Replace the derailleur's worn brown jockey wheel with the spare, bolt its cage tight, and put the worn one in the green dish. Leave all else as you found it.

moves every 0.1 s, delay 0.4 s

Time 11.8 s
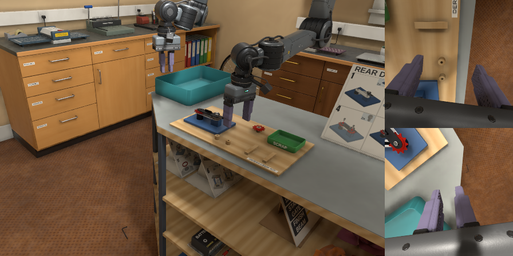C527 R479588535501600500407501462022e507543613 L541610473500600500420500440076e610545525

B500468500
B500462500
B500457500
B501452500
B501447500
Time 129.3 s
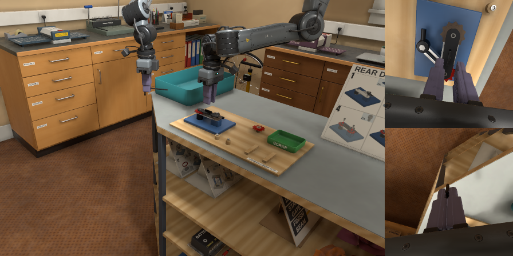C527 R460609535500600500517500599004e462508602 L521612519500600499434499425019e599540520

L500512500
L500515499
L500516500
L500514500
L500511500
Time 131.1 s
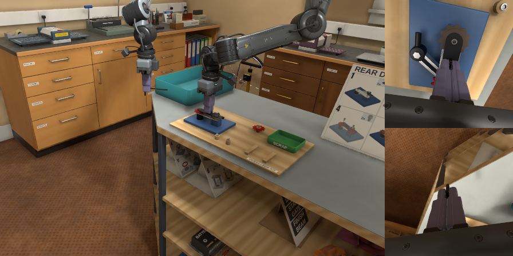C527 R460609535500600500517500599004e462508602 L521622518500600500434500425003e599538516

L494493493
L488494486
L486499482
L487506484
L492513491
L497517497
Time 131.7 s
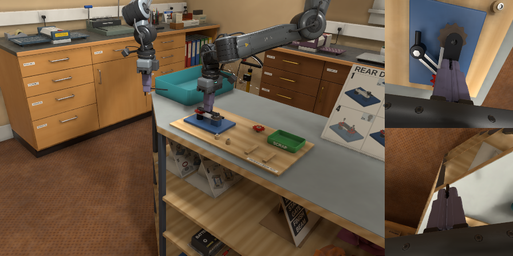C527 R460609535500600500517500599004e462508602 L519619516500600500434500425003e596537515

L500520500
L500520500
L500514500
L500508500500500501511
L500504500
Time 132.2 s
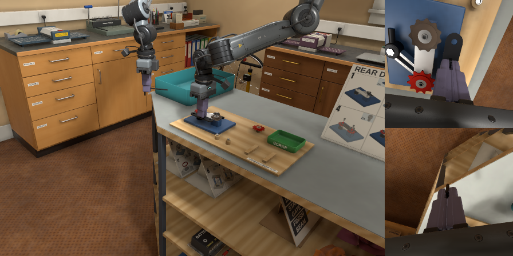C527 R460609535500600500517500599004e462508602 L514624511500600500434500425003e591534513

hold
hold
hold
hold
hold
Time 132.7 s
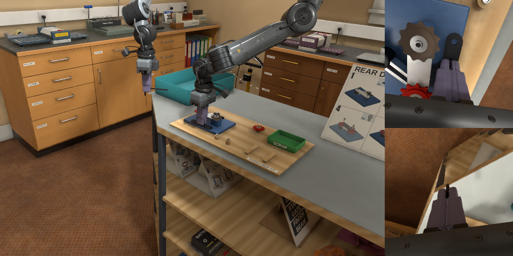C527 R460609535500600500517500599004e462508602 L514631511500600500434500425003e589533513

hold
L500494500
L500487500
L501480500
L503474500500500499540
L517474501500500499540
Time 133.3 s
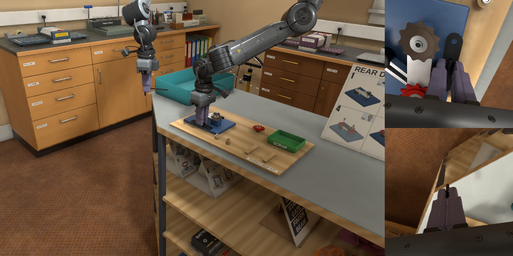C527 R460609535500600500517500599004e462508602 L514631511500600500434500425014e589533513

L531477502500500500540
L534488502500500500536
L526496501
L514499501
hold
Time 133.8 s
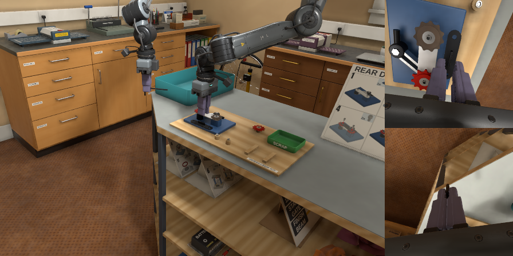C527 R460608535500600500517500599004e462508602 L519618511500600500434500425028e600538514

hold
hold
hold
hold
L500506500
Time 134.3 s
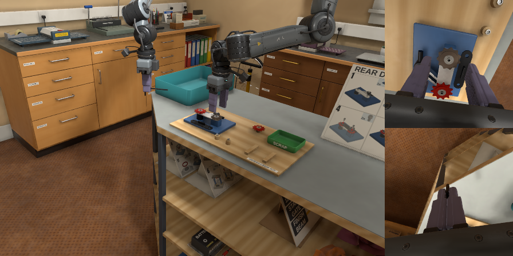C527 R460609535500600500517500599004e462508602 L528616512499600500434499425056e606540515

L500512500
L500516500
L500516500
L500513499
L500510499500500500500
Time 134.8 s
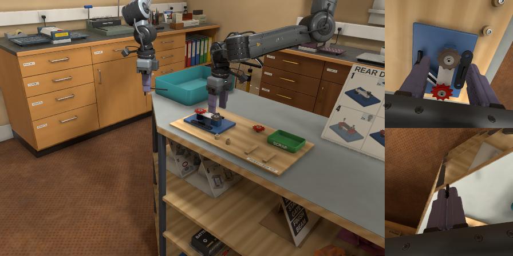C527 R460609535500600500517500599004e462508602 L528617512500600500434500425056e606540515

hold
hold
hold
L500501500500500500473
hold
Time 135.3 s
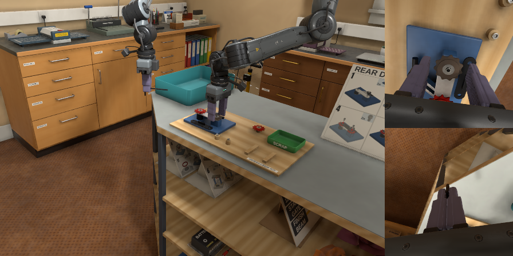C527 R460609535500600500517500599004e462508602 L528625512500600500434500425056e606539512

hold
hold
hold
hold
hold
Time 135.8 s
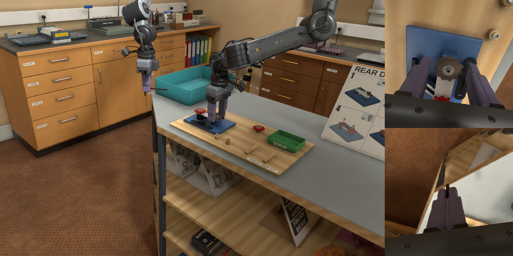C527 R460609535500600500517500599004e462508602 L528625512500600500434500425056e606539512

hold
L500494501
L501488500500501500500
L506482498500506500500
L513480494500513500500
L528487487500523499500
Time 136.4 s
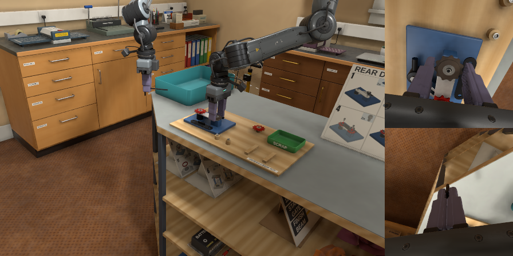C527 R460609535500600500517500599004e462508602 L528625512500600500434500425044e606539512

L543495481500531499500
L551499478500534500500
L552501478501535500500
L551501478501536499500
L551500477500536500500
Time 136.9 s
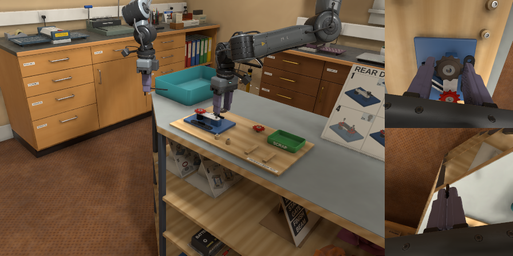C527 R460609535500600500517500599004e462508602 L537616508500600500416500445044e615538507

L551500477500535500500
L551500478500535500500
L549501479500534500500
L546502480500533500500
L533505486500526500500
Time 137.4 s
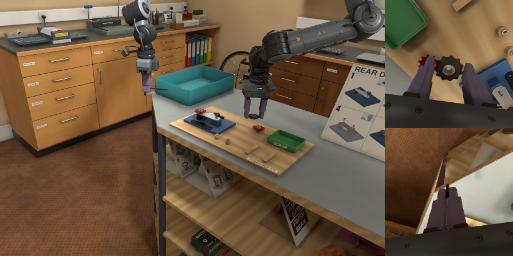C527 R460609535500600500517500599004e462508602 L563616496500600500400500504044e636531495

L517508492500518500500
L506507497500510500500
hold
hold
hold
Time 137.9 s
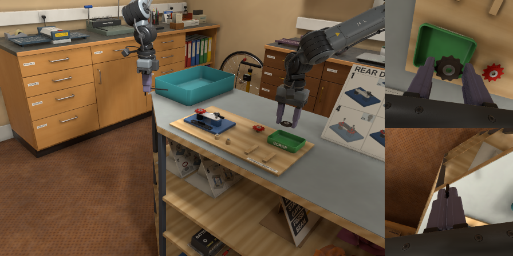C527 R460609535500600500517500599004e462508602 L588617485500600500420500560044e656516487

L500507500
L500515501e498508506
L501519502500501500500e497509507
L501520502
L500521501
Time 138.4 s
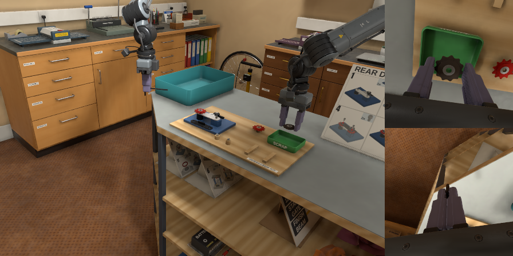C527 R460609535500600500517500599004e462508602 L589619485500600500426500567044e657515487

L500522500
L500516501
L500509500500500500510
L500504500
L500502500
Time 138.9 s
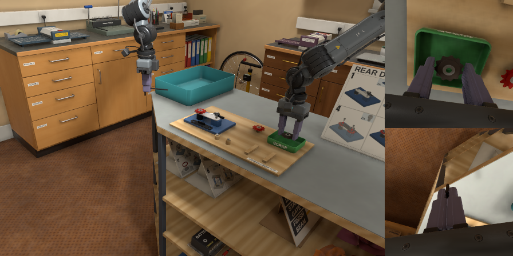C527 R460609535500600500517500599004e462508602 L590630485500600500427500568044e653521490

hold
L500500500
hold
hold
L500494500
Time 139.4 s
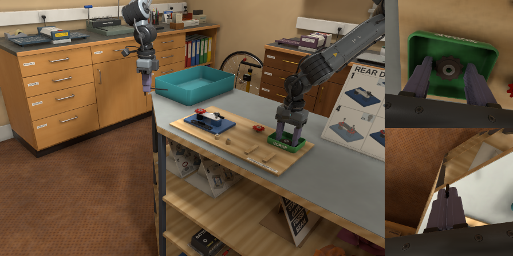C527 R460609535500600500517500599004e462508602 L590635485500600500427500568054e652522491

L500487500500499500500
L499480500500492500500
L497475503500482500503
L491479509500471500500
L485487516500462500500
L480494522500458500500
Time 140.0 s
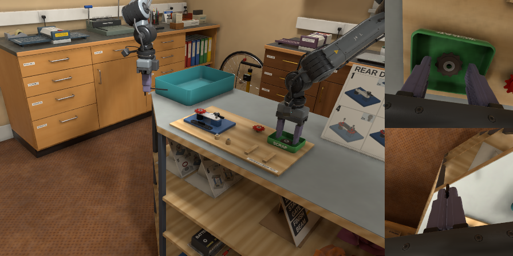C527 R460609535500600500517500599004e462508602 L590631485500600500425500566054e654521490

L479499523500457500500
L478500523500457500500
L478500523500457500500e486523529
L478500523500458500500
L481501522501460500500
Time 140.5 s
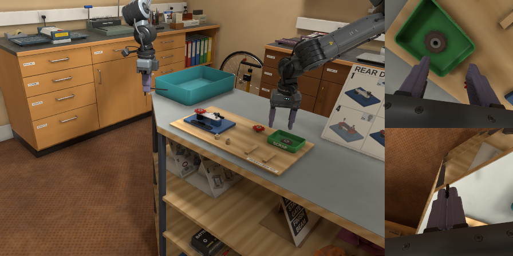C527 R460609535500600500517500599004e462508602 L582622493500600500400500507057e654524495

L485501516500469500500
L490500510500479500500
L495500505500489500500
L499500502
hold
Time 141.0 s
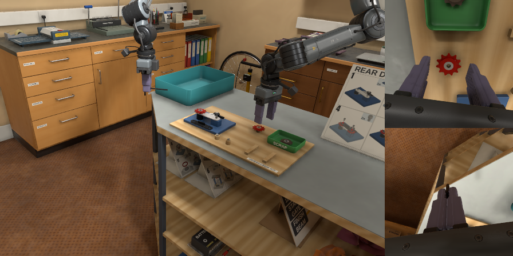C527 R460609535500600500517500599004e462508602 L570623506500600500427500432057e646537512

hold
L499507499
L499514499
L500517499
L500517500
L500514500
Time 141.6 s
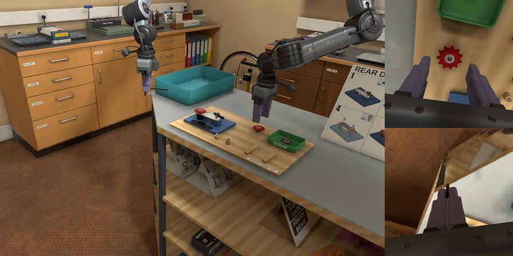C527 R460609535500600500517500599004e462508602 L569623507500600500434500425057e645538514

L500510500
L500505500
L500502500
hold
L500500500500500500473
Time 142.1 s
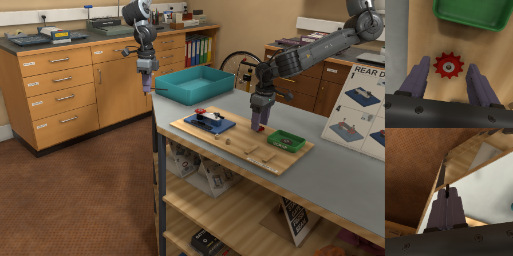C527 R460609535500600500517500599004e462508602 L569631507500600500434500425057e644538512

hold
hold
hold
hold
hold
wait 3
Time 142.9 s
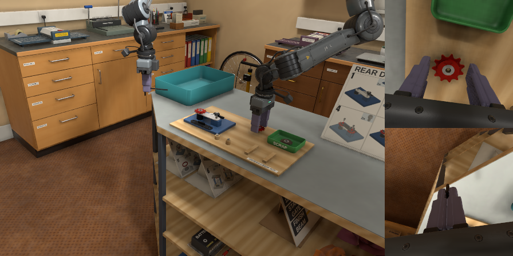C527 R460609535500600500517500599004e462508602 L569632507500600500434500425055e644538512

hold
L500495501
L500487501
L500478500
L496470499
L481465501
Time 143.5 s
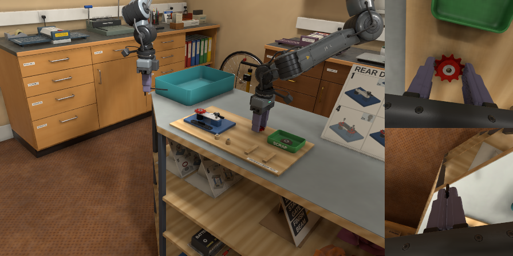C527 R460609535500600500517500599004e462508602 L569632507500600500434500425044e644538512

L467466503
L462476503e451516525
L467487503e455515542
L471493505e462510541
L471494506e468505527
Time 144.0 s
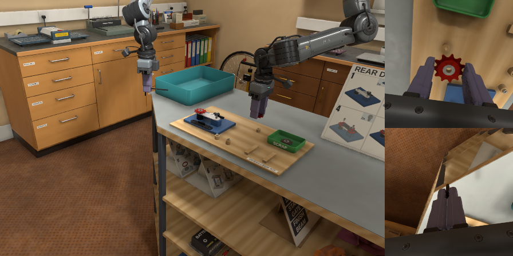C527 R460609535500600500517500599004e462508602 L562615508499600500434500425044e637541518

L460490503e466501518
L450487505e464498511
L455487506e471496503
L468491503e480496497
L484496501
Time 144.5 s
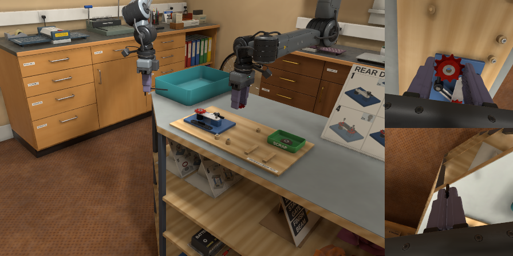C527 R460609535500600500517500599004e462508602 L546610510500600501434500425044e619546533

hold
L499499501
hold
L500501500
L500511500
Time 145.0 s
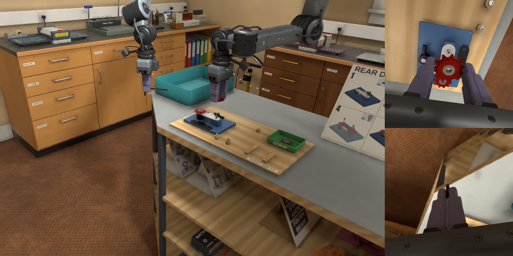C527 R460609535500600500517500599004e462508602 L528606512500600500434500425044e605544535

L500523500
L500529499
L501530499
L501523500
L500514500
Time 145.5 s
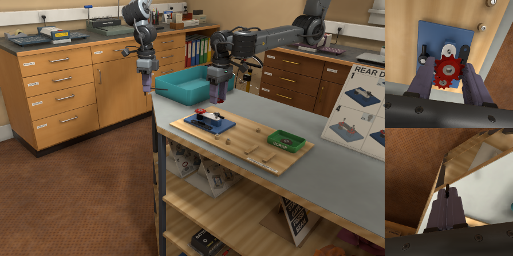C527 R460609535500600500517500599004e462508602 L528609512500600500434500425044e606544533

L500507500
L500504500
L500503501
L500503500
hold
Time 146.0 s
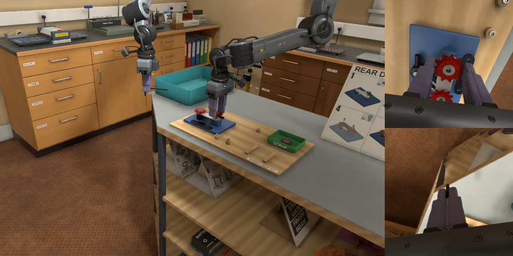C527 R460609535500600500517500599004e462508602 L528621512500600500434500425044e608542521

hold
hold
L500502500
L500504500
L500504500
L500503500500500500510
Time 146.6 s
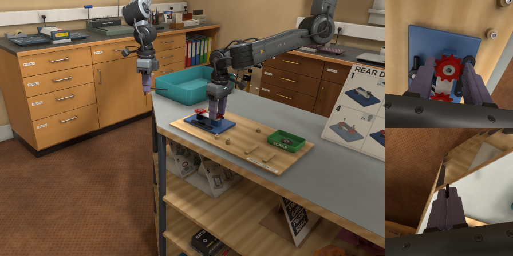C527 R460609535500600500517500599004e462508602 L528623512500600500434500425044e609542520

L500502500
L500501500
hold
hold
hold
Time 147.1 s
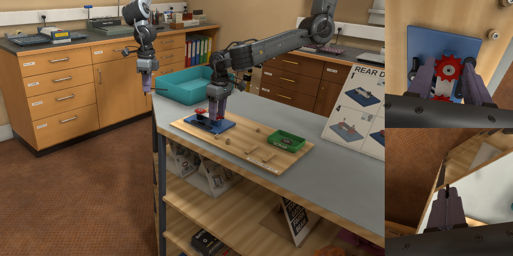C527 R460609535500600500517500599004e462508602 L528624512500600500434500425044e608542520

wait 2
L500494500
L499488500500500500464
L495485500
L489485500
L478490499
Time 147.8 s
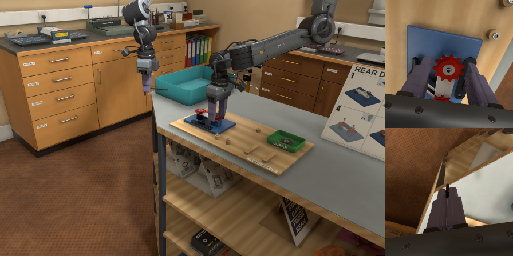C527 R460609535500600500517500599004e462508602 L528624512500600500434500425054e608542520

L470495498
L472497498
L481498499
L491500500
L497500500
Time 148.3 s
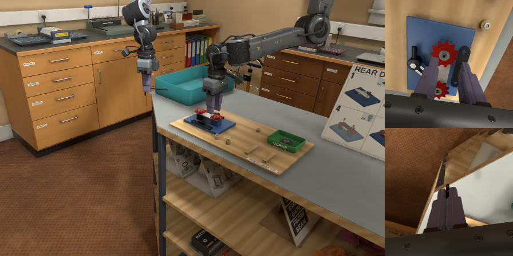C527 R460609535500600500517500599004e462508602 L521618511500600500434500425019e600540521

hold
hold
L500510500500500500497
L500520500
L500525500
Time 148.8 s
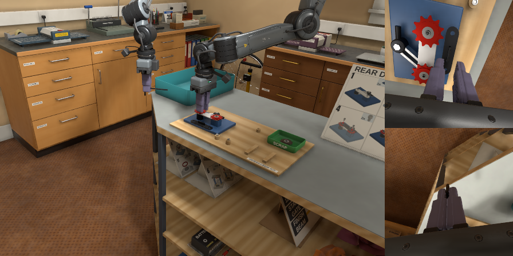C527 R460609535500600500517500599004e462508602 L514617511500600500434500425018e595538520

L500526500
L500521500
L500513499
hold
hold
